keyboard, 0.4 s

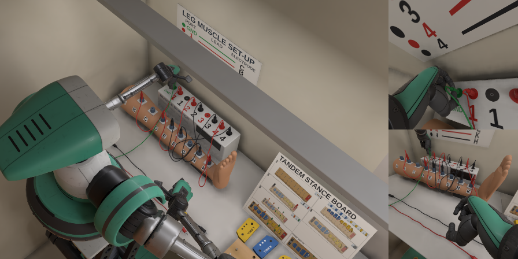R -8 1483 772, -40 86 30, 61 0 79, 11, tips 17 28 106, 17 66 108, 7 43 74, -10 40 66, -22 39 59. L -11 1454 1284, 0 100 6, -26 6 -96, 1, tips 17 -34 106, 19 -55 110, 7 -45 63, -10 -43 55, -22 -42 51. Base. Camera 2420, 5 81 58, 100 -6 0

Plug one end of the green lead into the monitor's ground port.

L> d1 f12 x1
